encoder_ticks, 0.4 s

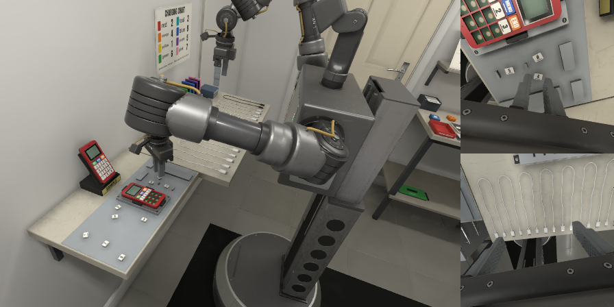R joints 162 12 -147 120 -30 47 -173, 421 -180 276, 0 0 -100, 0 -100 0, 110. L joints 106 20 -114 102 -69 12 43, 521 162 38, 0 0 -100, 80 -61 0, 20. Torso joints 673. Base. Camera 208 790 645, 10 -80 -59, -97 -22 14
3887,2183,381,3409,1712,2581,85,110,3260,2279,747,3206,1263,2179,2537,20,673,0,0,2048

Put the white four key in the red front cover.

3887,2183,381,3409,1712,2582,84,110,3249,2274,746,3200,1266,2170,2566,20,673,0,0,2048
